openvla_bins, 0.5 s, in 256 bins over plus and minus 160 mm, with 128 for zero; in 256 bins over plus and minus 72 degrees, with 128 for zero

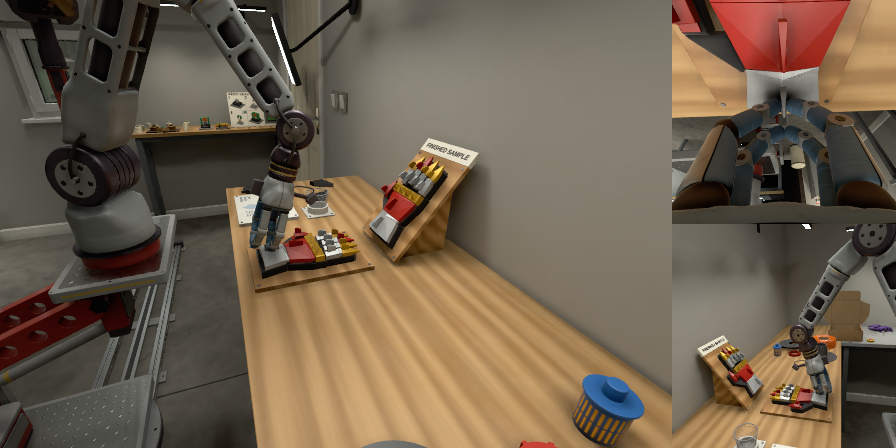R -161 40 706, -31 91 26, 35 37 -86, 3, tips 19 -9 145, 18 10 146, -18 7 146, -18 -6 146. Base. Camera 409, 0 -91 -43

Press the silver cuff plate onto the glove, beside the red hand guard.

128 107 118 128 129 127 43 128 118 129 128 137 129 128 139 129 128 116 129 128 128 128
